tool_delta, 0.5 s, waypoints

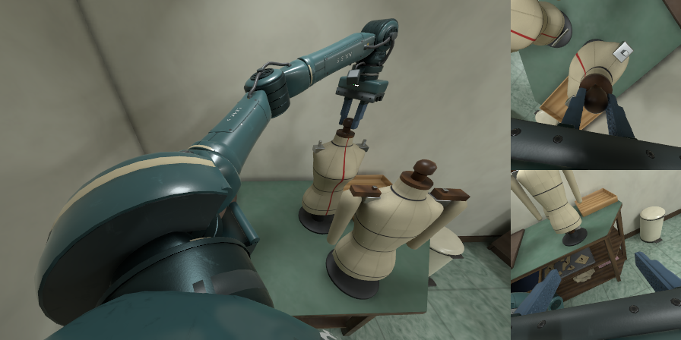R 407 398 -220, 15 42 90, 97 9 -21, 110. L 285 201 513, 0 100 0, -54 0 84, 30. Base. Head 61 37. Camera 1375, 0 60 80, 100 0 0

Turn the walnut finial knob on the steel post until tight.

R500500500 L500500499500500477511 B500500500 E497497
